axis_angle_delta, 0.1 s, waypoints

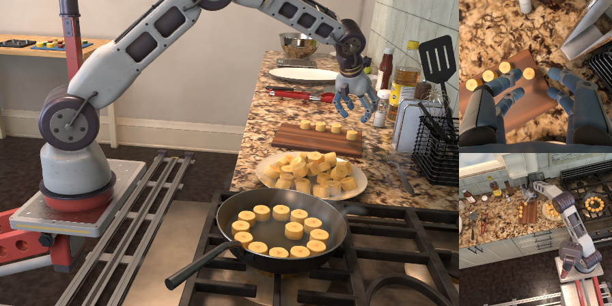R 981 356 1025, 29 40 -87, 81 -58 0, 40, tips 18 -28 147, 18 28 147, -18 28 147, -18 -28 146. Base. Camera 742 -868 1398, -10 91 -40, 99 12 3

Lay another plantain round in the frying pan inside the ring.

position: 1.2 3.9 -2.3; rotation: 0.50 -0.24 -0.83 0.6; gripper: 4.1; thumb: 0.0 0.1 0.0; index: 0.0 -0.1 0.0; middle: 0.0 0.0 0.0; ring: 0.0 0.0 0.0
base: 0.0 0.0 0.0
